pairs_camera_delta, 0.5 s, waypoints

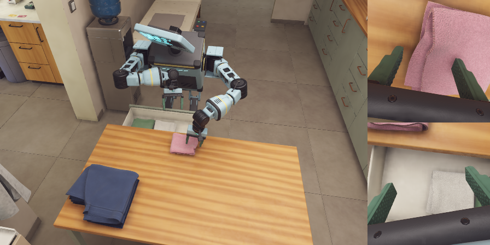R -68 -93 1705, 1 98 19, -98 4 -17, 101. L 59 122 1598, -16 70 69, -98 -21 -2, 72. Base. Camera 2033, 0 -72 -69

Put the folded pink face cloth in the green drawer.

L: position x=-6 y=+8 z=+10 rotation rx=+0.0 ry=+0.8 rz=-0.8 | base forward=+0 left=+0 turn_left=+0.0
